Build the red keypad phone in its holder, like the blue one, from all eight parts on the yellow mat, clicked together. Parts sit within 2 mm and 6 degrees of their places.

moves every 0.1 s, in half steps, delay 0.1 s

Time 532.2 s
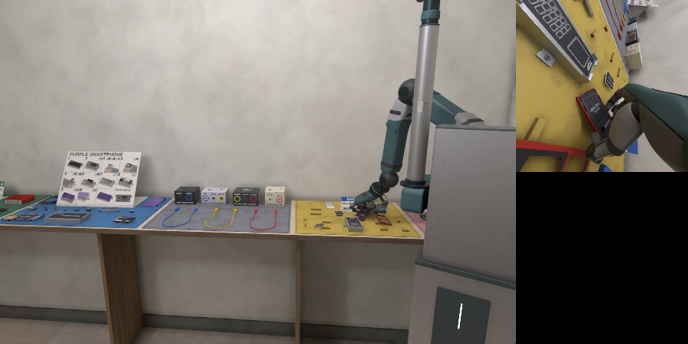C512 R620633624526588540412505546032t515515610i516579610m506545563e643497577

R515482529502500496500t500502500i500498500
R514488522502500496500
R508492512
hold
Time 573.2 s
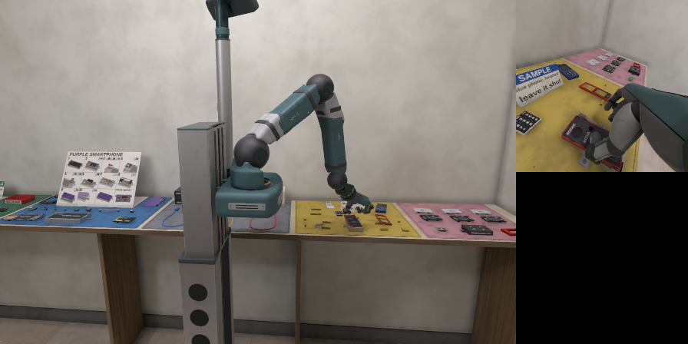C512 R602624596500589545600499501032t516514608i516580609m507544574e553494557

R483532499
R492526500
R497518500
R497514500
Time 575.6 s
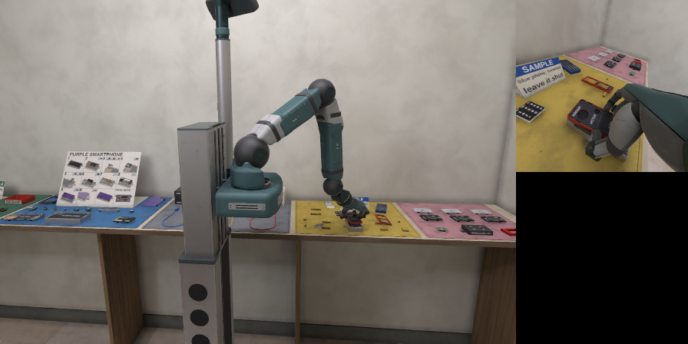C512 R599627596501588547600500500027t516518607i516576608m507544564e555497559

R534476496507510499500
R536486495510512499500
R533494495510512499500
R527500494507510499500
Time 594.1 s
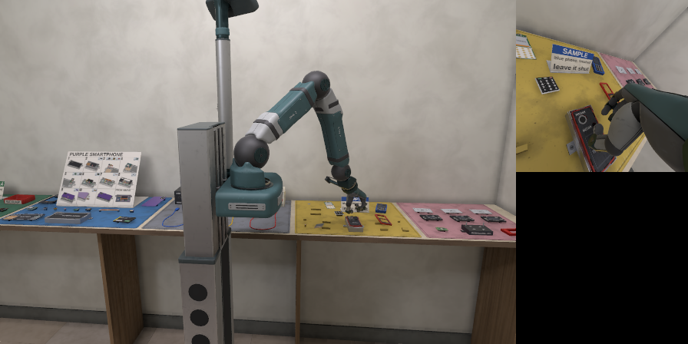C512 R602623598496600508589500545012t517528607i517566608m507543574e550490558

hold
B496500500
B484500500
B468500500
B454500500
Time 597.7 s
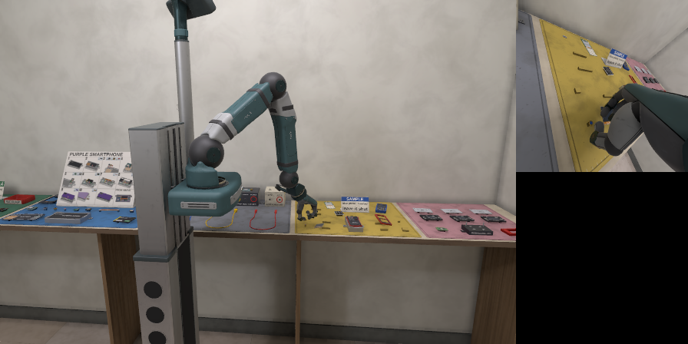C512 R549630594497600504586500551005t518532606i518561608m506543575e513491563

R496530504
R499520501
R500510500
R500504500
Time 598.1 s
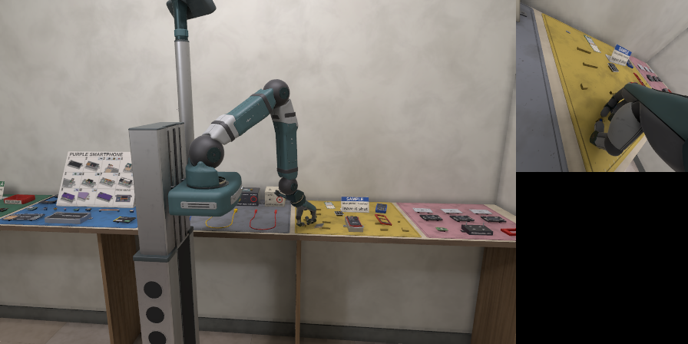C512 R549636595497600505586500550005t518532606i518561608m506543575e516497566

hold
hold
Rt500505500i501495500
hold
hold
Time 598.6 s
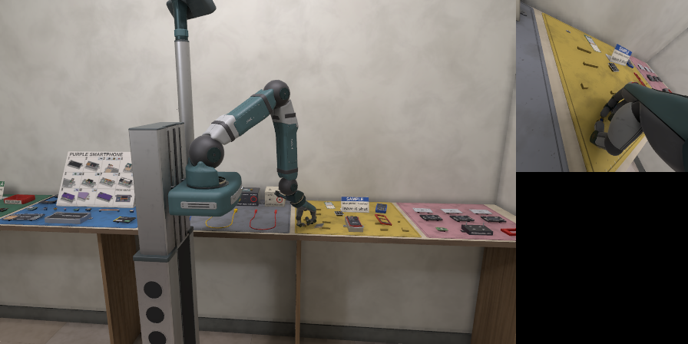C512 R549636595497600505586500550002t518534606i518559608m506543575e516497566

Rt500498500i500495500
Rt500499499i500499499m500500499
Rm500500497
Rt500502499i500499499
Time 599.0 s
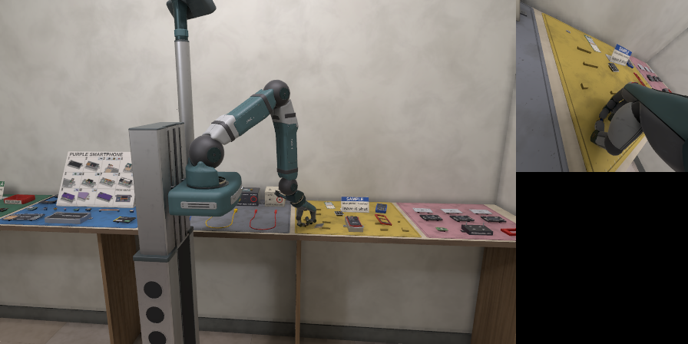C512 R549636595497600505586500550001t518534606i519556608m506543574e516497566

Rm500500497
Rm500500497
hold
hold
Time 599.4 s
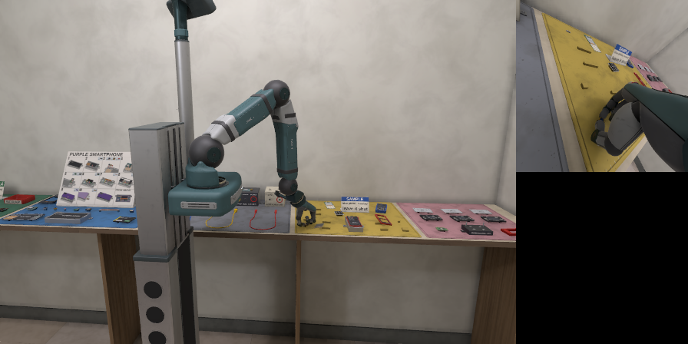C512 R549636595497600505586500550000t517534606i519556608m507543570e516497566

R500490500
R500480500
R503468500
R507464499
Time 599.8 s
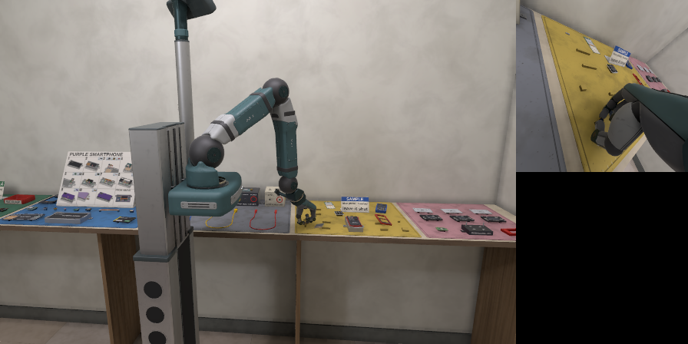C512 R549634595497600505586500550000t517534606i519556608m507543569e515495566

R521460503500502500500
R538462506
R556470509499504501500
R570480509499506501500
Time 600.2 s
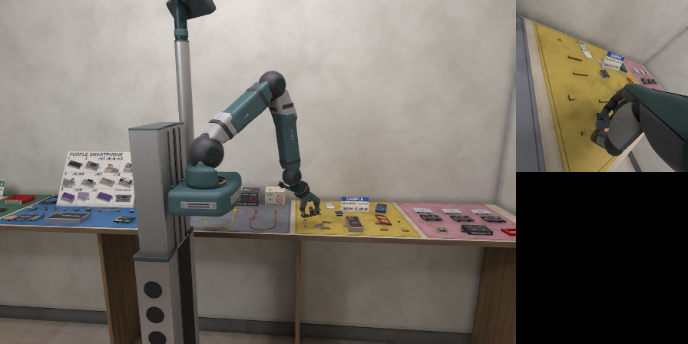C512 R554626596498600505587500549000t517534606i519556608m507543569e512490562

R586486509500508500500
R595488506499508499500
R602488502499508499500
R603488498499510499500
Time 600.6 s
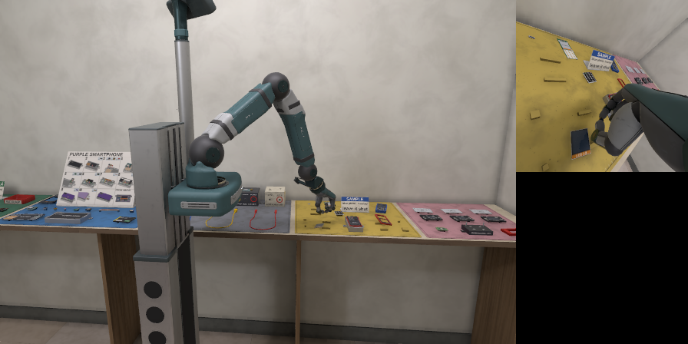C512 R572623598497600504589501545000t517534606i519556608m507543569e515491560

R606490496500510497500
R605494491500510497500
R601498490499508499500
R593502486499508499500
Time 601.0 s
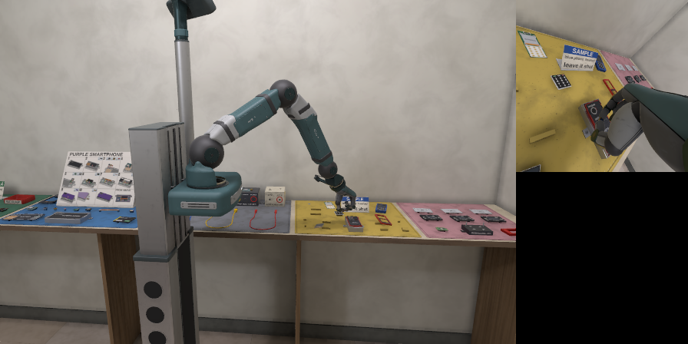C512 R594622597498600504592500538000t517534606i519556608m507543569e521497557

R577510487499506499500
R562514488500506497500
R543514491
R529512493
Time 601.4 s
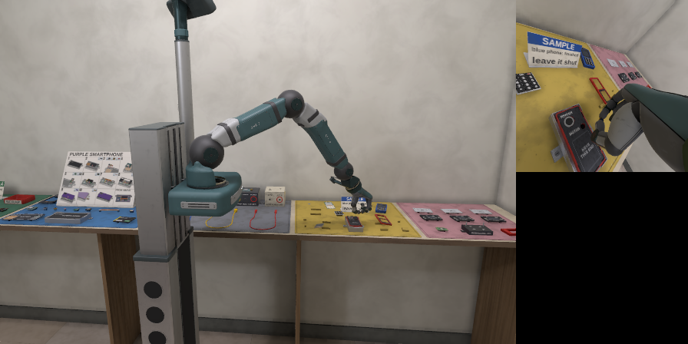C512 R608624595499600504594500535000t517534606i519556608m507543569e527506556

R514508495500502500500
hold
hold
hold
hold
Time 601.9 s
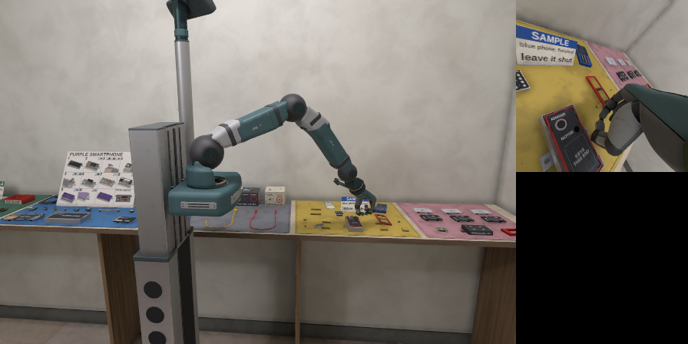C512 R611625594499600504594500534000t517534606i519556608m507543569e529509555

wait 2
R487506506
R474512513503498500500
R467516514
R468516513
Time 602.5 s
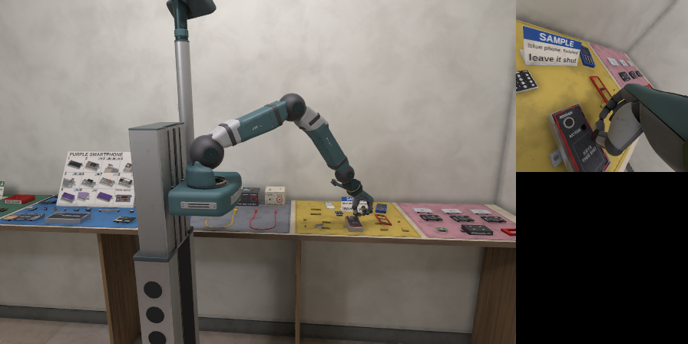C512 R608627596499600504594500534000t517534606i519556608m507543569e529509556

R477518510501500501500
R487518506
R493516504
R496512501500500500500
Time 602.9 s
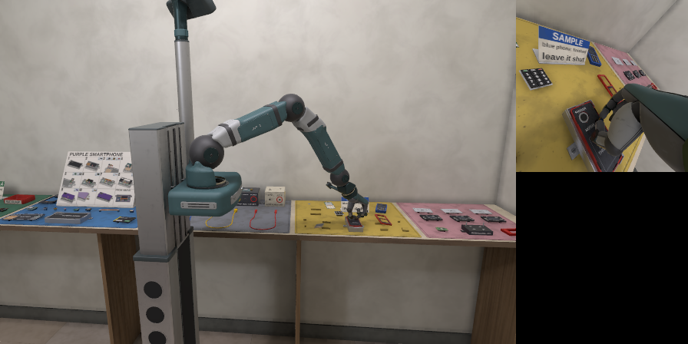C512 R604630597498600505594500534000t517534606i519556608m507543569e528509558

R500506500
hold
hold
hold
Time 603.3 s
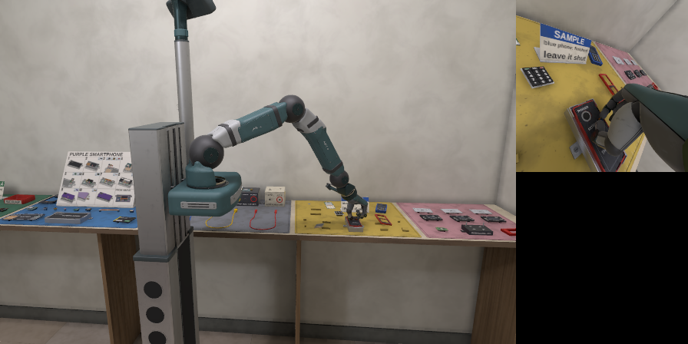C512 R604631598498600506594500535000t517534606i519556607m507543569e529510558

Rt500500501i500500501
Rt500498500i500502500
Rt500496501i500504500
Ri499504500
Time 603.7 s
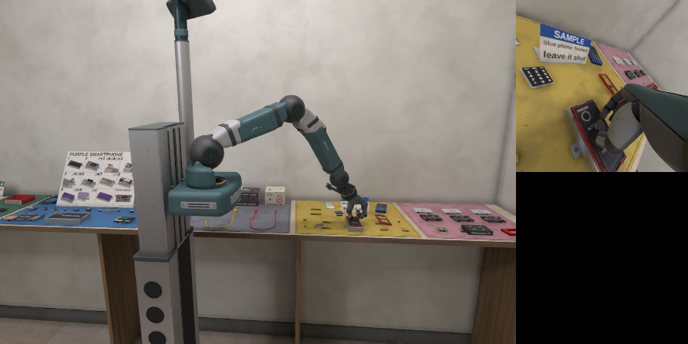C512 R604631598498600506594500534000t518534606i519556607m507543569e529510558

Rt500498500
Rt500498500
Ri500501500
R500498500
R500492500
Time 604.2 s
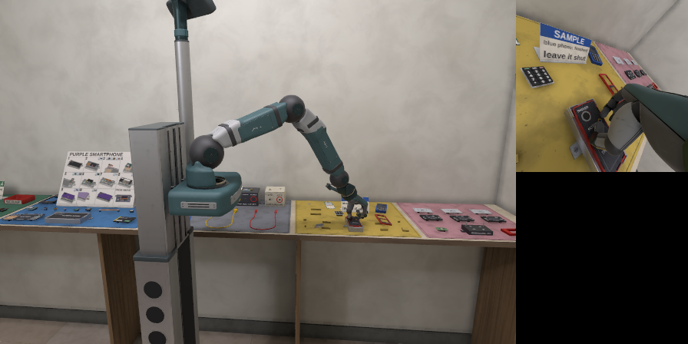C512 R604631598498600505594500535005t517532606i518559607m507543569e529510558

R500482497t500501500i500502500m500500501
R503476492m500500502
R505474485499500499500
R508474479i499501501m500500503
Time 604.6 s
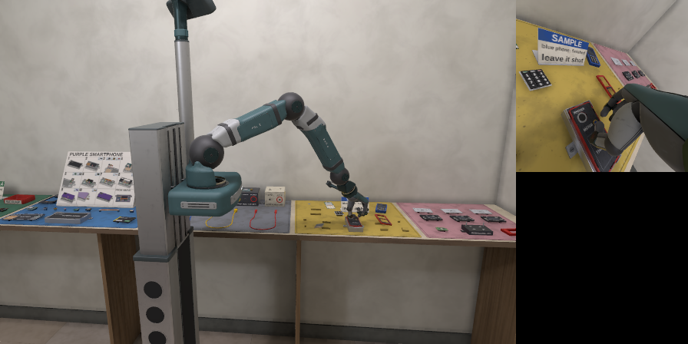C512 R604628597498600505594500534005t517532606i518561607m507543570e528508557

R508478476497500500500m500500503
R507484481
R505490488
R502496493500500500500
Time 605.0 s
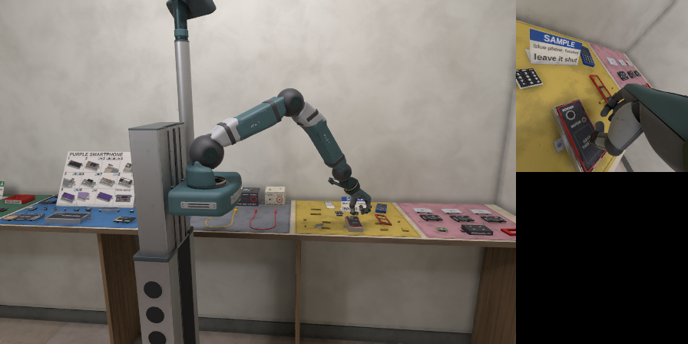C512 R605624593499600504594500534005t517532606i518562608m507543573e527505555

hold
hold
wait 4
R498504504t500504501i501495500
R495508510500498500500
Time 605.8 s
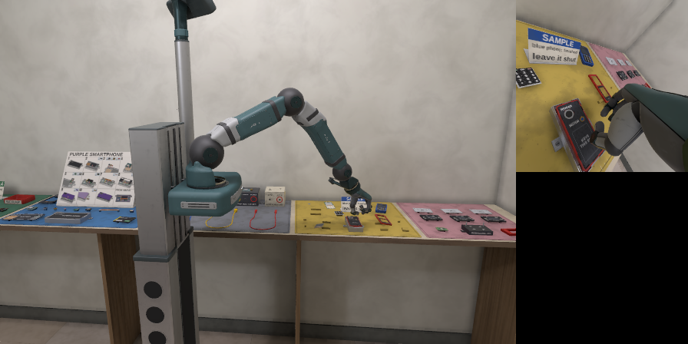C512 R606623592499600503594500534005t517532606i518562608m507543574e527504555

R493512517i501495500
R492514518500496500500t500502500i500495500
R492516518t500502500i500495500
R494516514t500497500i500495500
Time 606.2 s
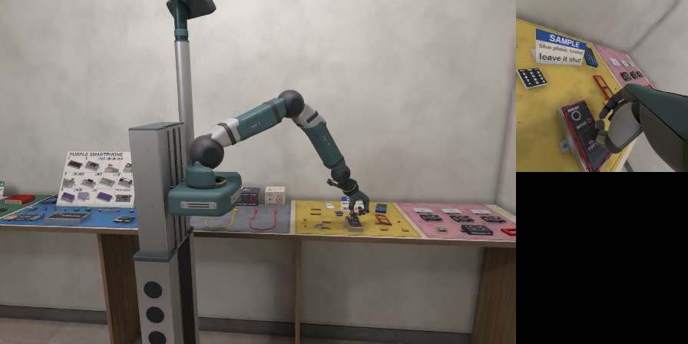C512 R604626595499600503593500536000t518537607i519555608m507543574e527506556

R495516510500498500500t500504497i501494497m500500499
R497516506t500503499i500498499m500500501
R498514504t500504500i500499500
R500512503t500503501
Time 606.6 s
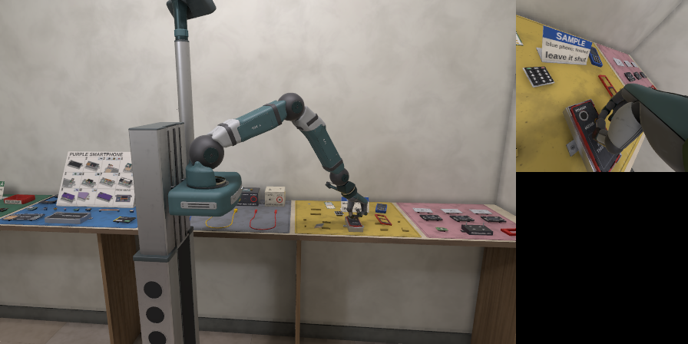C512 R603629597499600503593500537000t518538605i519551607m507543573e528509558

R500510500t500504500
R499508499t501504498i501496498m500501500
R499508499t501502499i501497499m500500497
R499510499
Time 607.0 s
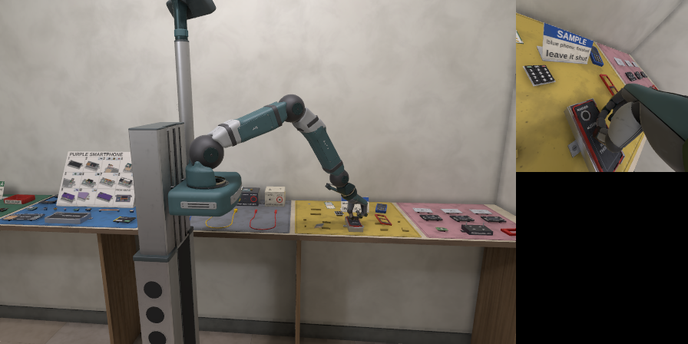C512 R603631597499600504593500537000t517540606i519551608m507543574e528510558

R499510499t500501499i500498499m500500497
Rm500500497
R499510499t502511494i502490494
R499506499t503520487i504482487m500500497
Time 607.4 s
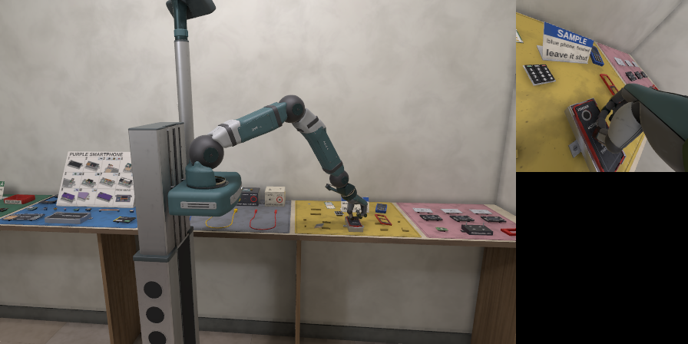C512 R604631597499600504593500537000t517540606i519550607m507543570e529511558

R497496497t504525481i505478482m500500497
R499482496m500500497
R503466492t505525481m500500497
R505456488499500499500t504521485i504482485m500500497
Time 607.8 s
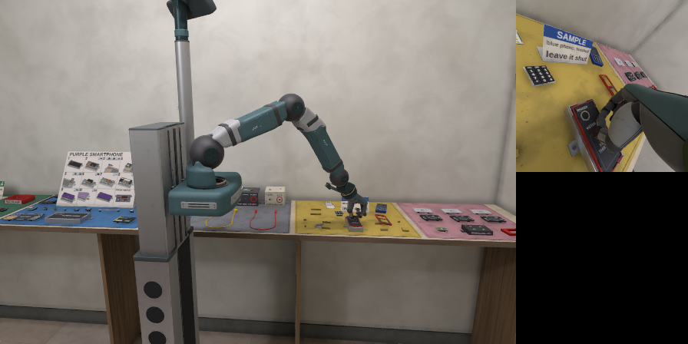C512 R603630597499600503593500537000t517541606i520550607m507543567e528509558

R506462486t503519487i503484487m500501498
R503474489t503517488i503485488
R502488493t503518488m500501500
Rt503519487i503484487
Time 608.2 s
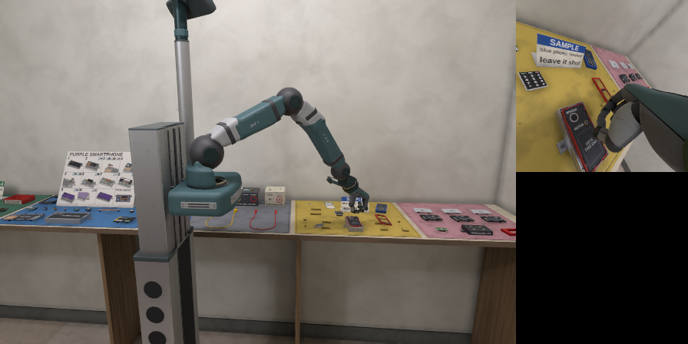C512 R604623595499600503593500537000t517541606i520550608m507544564e526504556

R501500499500500500500t503517488i503486488m500501498
Rt502513491i502489491m500500497
R500500500t502510492i502492493m500500497
Rt502509493i502493494m500501497
Rt501504496i501497497m500501497
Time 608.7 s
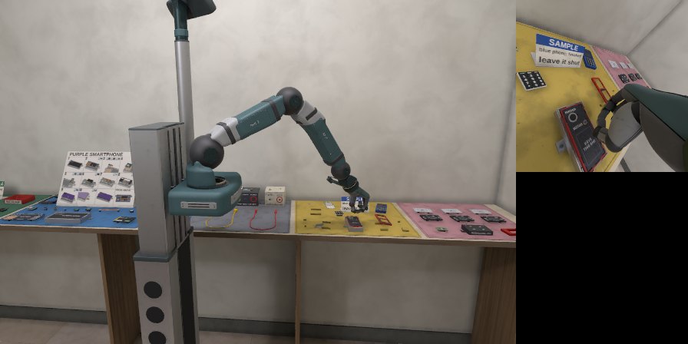C512 R604622594499600503593500537000t517541606i520550607m507545562e526504556

Rt500499499i500501500
Ri501501500m500500502
Rt500499500i500501501m500499505
R500496503i500501500
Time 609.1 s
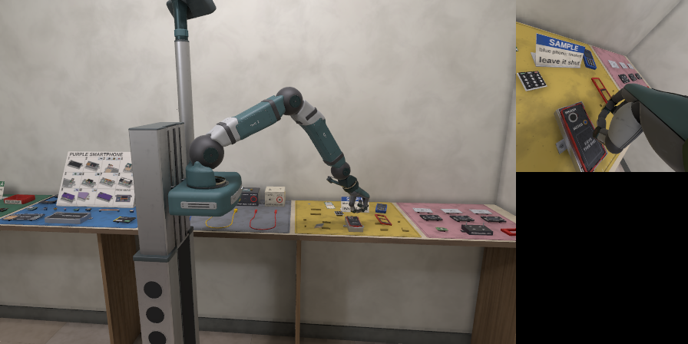C512 R604622594499600503593500537000t517540605i520552607m507546560e526504556

R502484514503502500500t500494502i500507502m500499505
R503470530506504500500t498484503i498519502m499500506
R503458551511506501500t498478502i497525501m499500506
R502454568517508501500t498482501i497520499m500500506
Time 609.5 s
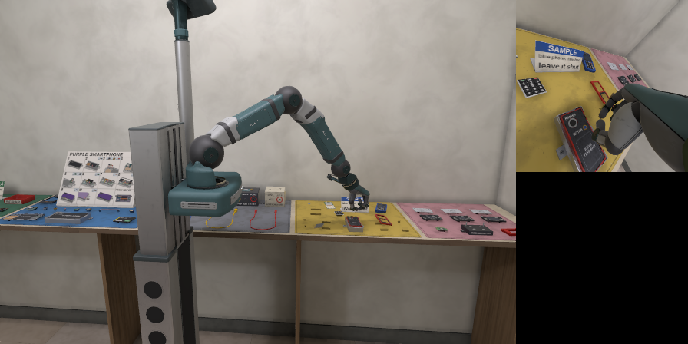C512 R605619597499600505593499536003t517534607i520559609m507544566e525502556

R503462584520510501500t499489500m500499505
R499474595521512503500t500496499i499503499m500499504
R496488600524510503500
R495496602524510503500t501500499i500499500
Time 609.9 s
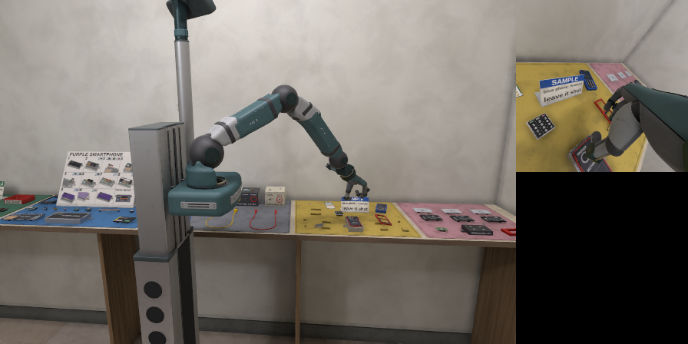C512 R605612614499598517596496529030t515516608i517579608m506544573e522502561

R489500601522510504500i500499500
R485502603524510505500
R482502602524510505500t500501500
R479504599524508505500i500499500
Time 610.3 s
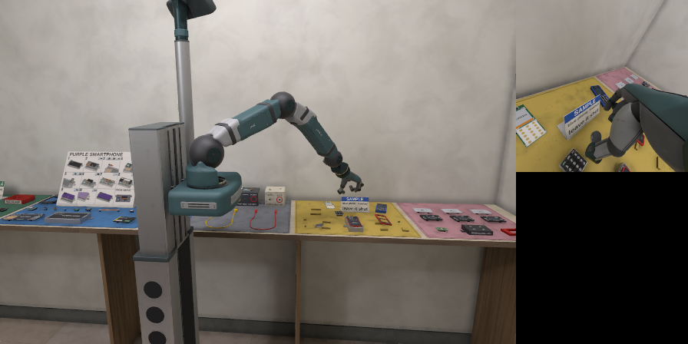C512 R604611633498595531597495522030t516516607i516578608m506543574e521508570

R477516597524508505500
R475528592522506507500
R476542584519506507500
R478550568515504505500
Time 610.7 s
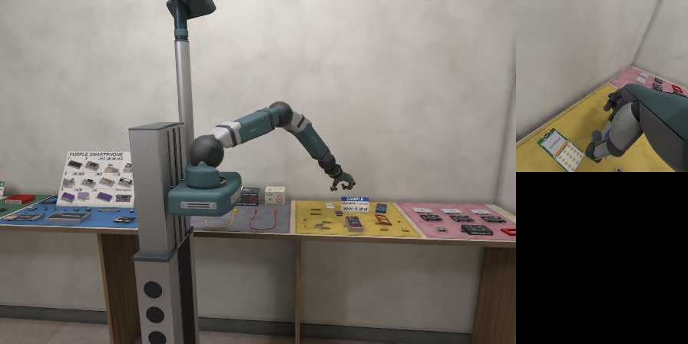C512 R600613653496588547599496515029t516517607i516577608m506543574e519518578

R482552551514504504500
R487544539511502503500
R490534525507502502500
R493524517504500502500
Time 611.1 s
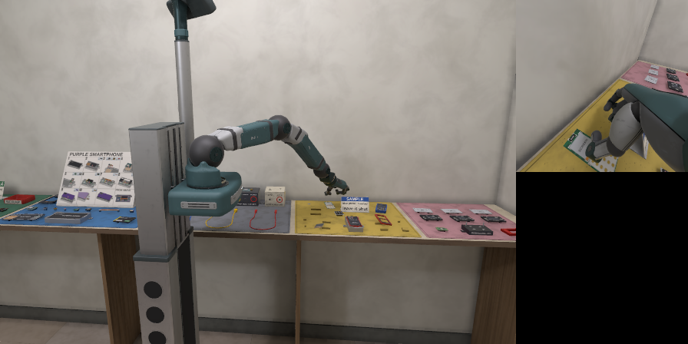C512 R596623667494583556599499512029t516517607i516577608m506543574e518530583

R495512510503500500500
hold
hold
hold
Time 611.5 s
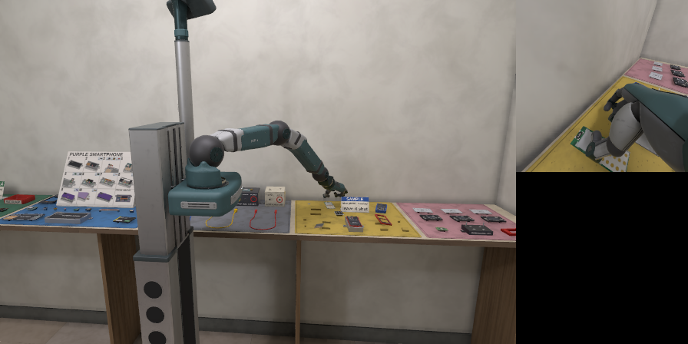C512 R594627670494581558599499512029t516517607i516577608m506543574e518534584

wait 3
R489512497
R478524496501500501500
R472532496
R475532496
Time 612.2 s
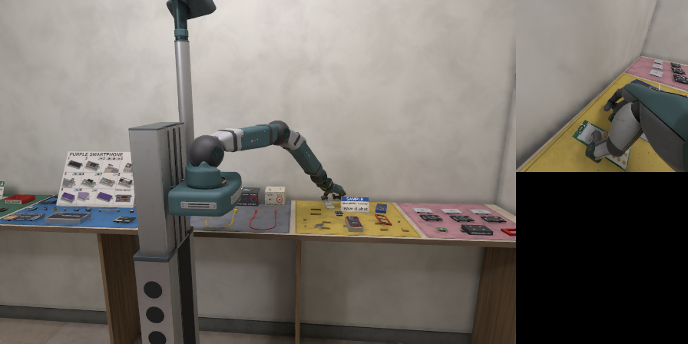C512 R591630670493581558599500512029t516517607i516577608m506543574e518534585

R483530496500498500500
R490526498
R496520498
R499514499
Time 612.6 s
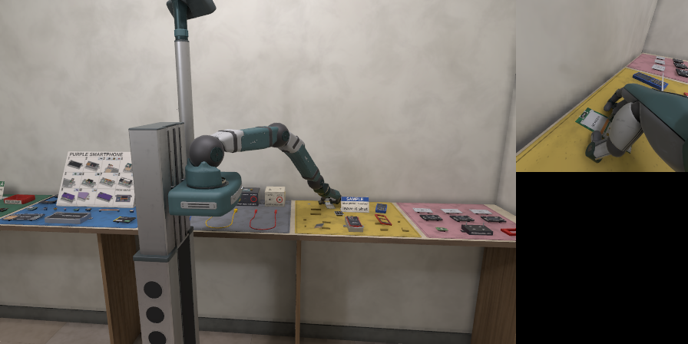C512 R588636669493581558599500513029t516517607i516577608m506543574e517537585

R500508500
hold
hold
Rt500505500i500495500
hold
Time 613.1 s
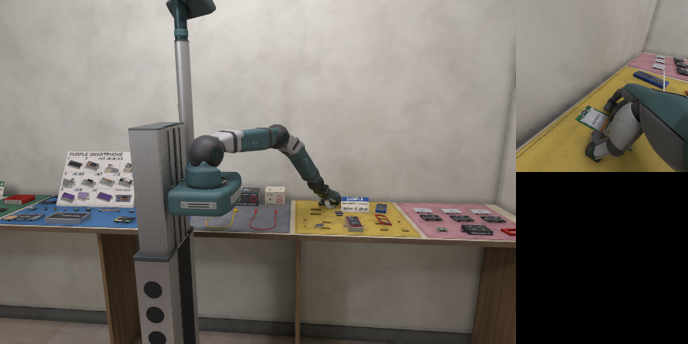C512 R588637669493581558599500512028t516517607i516577608m506543574e517538586

Ri500495500
Rt500503500i500495500
Ri501495500
Rt499499499i500499499
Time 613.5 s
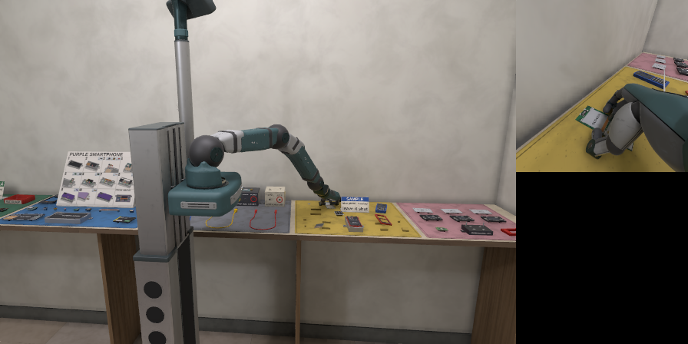C512 R588637669493581558599500512022t517520607i517572608m506543574e517538586

Rt500502499i501497499m500500497
hold
Ri500496499m500500497
Rt499504499i500495499m500500497
Rm500500497
Rm500500497
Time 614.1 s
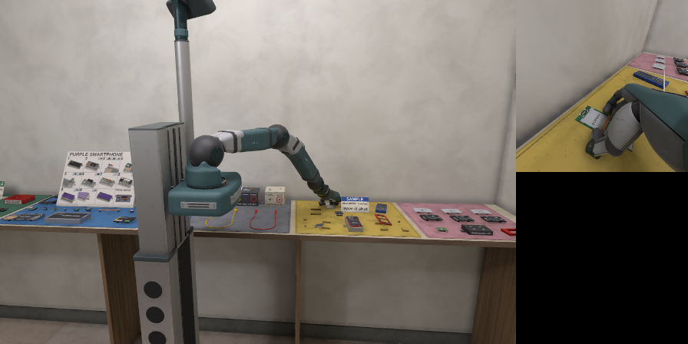C512 R588637669493581558599500513022t517520607i517572608m506544571e517538586

hold
Rm500500497
R500492500
R500482500
R500466500t500503499i501496498m500501498
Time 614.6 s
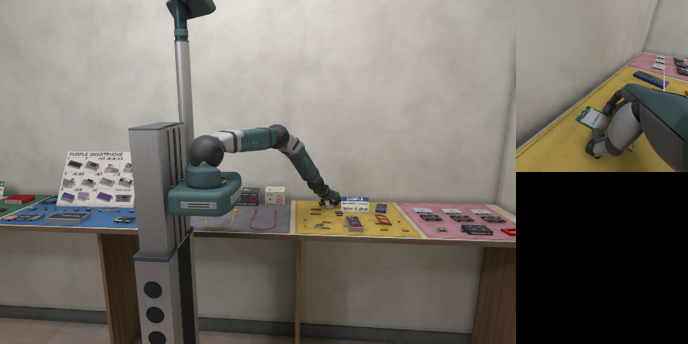C512 R588637669493581558599500513022t517520607i517572608m506544566e517538586

R500456497t500502499m500501500
R502446496i501496499m500500501
R505438493499500501500m500500502
R509430483497502500500m500500502
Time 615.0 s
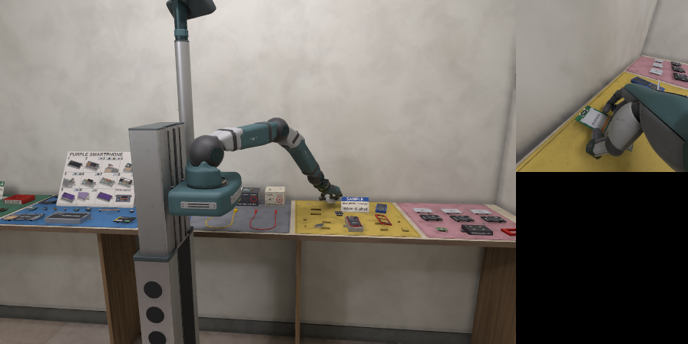C512 R588630669493581558599500512023t517521607i517572608m506544565e517530585

R516426470497502500500
R524432449494504500500
R532442431490504498500
R537460413489504497500
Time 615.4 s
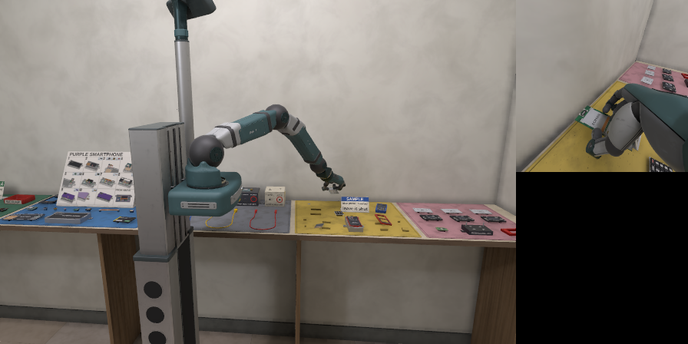C512 R591614663494582557599500510022t517521607i517572608m506544567e516517581

R539476403487506498500
R539488397487506498500
R538496396486506499500
R532498393486506499500
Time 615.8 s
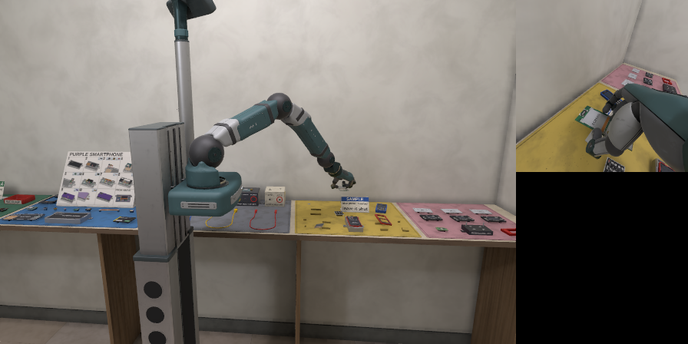C512 R598609646497586551600499507022t517521607i517572608m506544567e519508572

R528500391486506499500
R525502391487506498500
R524508392487506501500
R518520398487506501500
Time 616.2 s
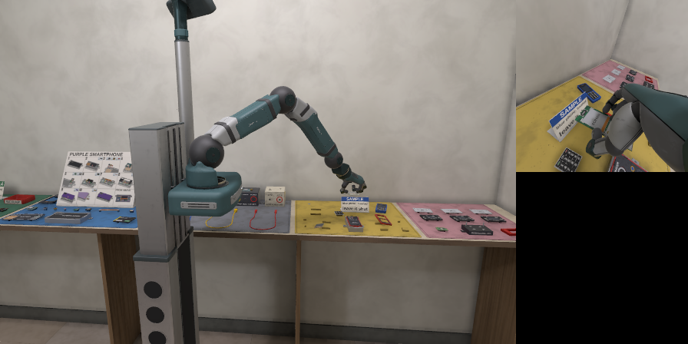C512 R605609624500590543600498504022t517521607i517572608m506544567e521502563

R513532407489504502500
R510540424490502501500
R507540442493502501500
R505534461
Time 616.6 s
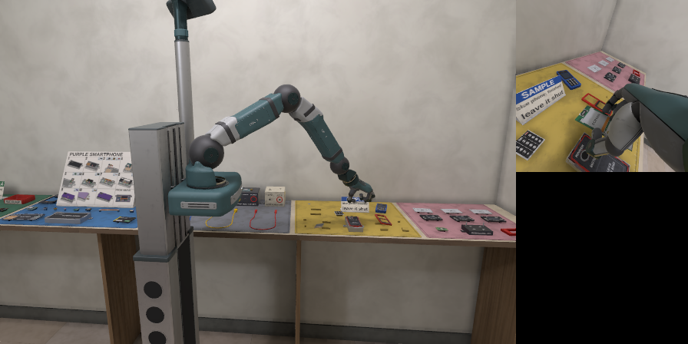C512 R608615603501594535600499500022t517521607i517572608m506544567e525502556

R501524475497502500500
R501512486
hold
hold
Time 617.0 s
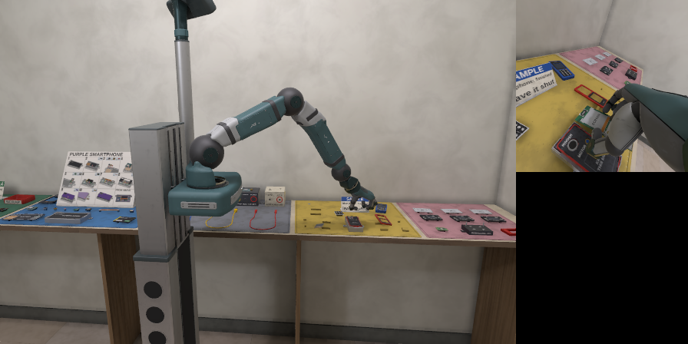C512 R609620597501595533600499499022t517521607i517572608m506544567e527504555

hold
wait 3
R487506501500498500500
R472514501
R464518502
